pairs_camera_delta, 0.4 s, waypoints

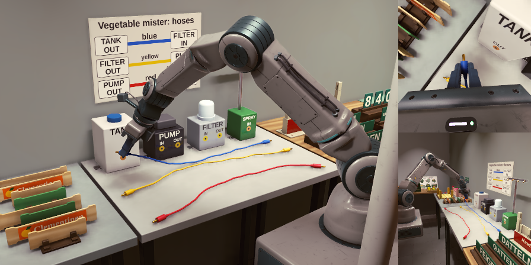R -223 56 1270, -49 74 45, 29 -35 89, 13. Camera 1490, 1 -93 -37

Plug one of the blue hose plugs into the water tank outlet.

position x=+12 y=+2 z=+12 rotation rx=-0.3 ry=+16.1 rz=+6.4 grip=-13
